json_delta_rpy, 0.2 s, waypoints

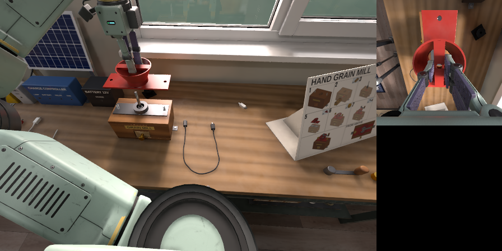R 639 190 1094, 0 -1 -100, 100 0 0, 19. Base. Camera 231 5 1341, 61 3 -79, 6 -100 0

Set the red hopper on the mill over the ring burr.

{"arm": {"position": {"x": -9.8, "y": 14.5, "z": -27.0}, "rotation": {"roll": 0.2, "pitch": 0.3, "yaw": 0.1}, "grip": 0.08}}
